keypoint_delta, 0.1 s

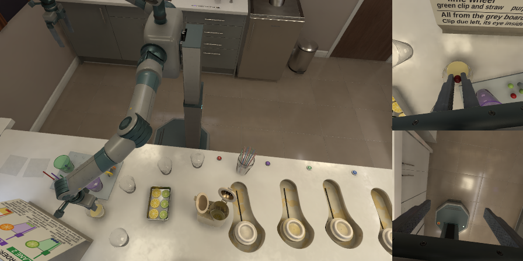R -738 805 1171, 0 100 0, 9 0 100, 128. L -473 1089 285, 0 100 0, -96 0 27, 17. Base. Camera 1202, 1 83 55, 100 -1 0

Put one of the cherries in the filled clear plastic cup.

R500500500500500500500500500 L500531499504501499495501501 B500500500
